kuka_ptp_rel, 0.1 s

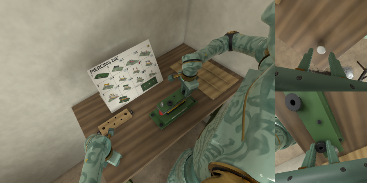R joints 57 47 -71 134 -158 124 158, 315 -176 136, 0 0 -100, 86 -51 0, 25. L joints 61 60 -79 109 97 -94 1, 407 305 73, 0 0 -100, -97 -24 0, 40. Torso joints 389. Base. Camera 156 298 779, 46 -41 -79, -77 -63 -12

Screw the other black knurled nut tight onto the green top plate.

R: PTP_REL {A1 0.37, A2 0.10, A3 -0.40, A4 -0.03, A5 0.41, A6 -0.48, A7 -1.59}
R: GRIP(40.1)
